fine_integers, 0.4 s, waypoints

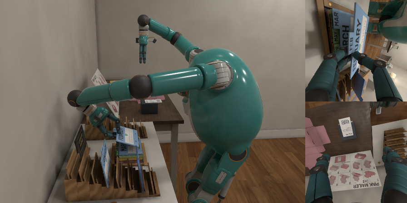R 387 -343 367, 1 0 -100, 0 100 0, 126, tips 0 -75 146, 12 74 147, -12 74 147. L 463 240 119, -71 -14 -69, -68 -13 72, 0, tips 0 1 142, 12 -13 149, -12 -13 149. Base. Camera 285 1313 576, 2 -96 -28, -100 -3 1
38652,-34293,36738,-28,31355,-47,12610,0,-7490,14558,1152,7364,14673,-1151,7365,14673,46254,24027,11869,18754,-15534,-6641,0,0,60,14226,1151,-1280,14872,-1152,-1318,14942,0,0,0

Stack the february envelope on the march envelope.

38552,-34299,36723,-1,31409,8,12610,0,-7487,14559,1152,7360,14675,-1152,7360,14675,44865,23590,11469,18736,-15524,-6641,57,0,-834,13774,1151,86,14317,-1151,-70,14489,-36,16,-1
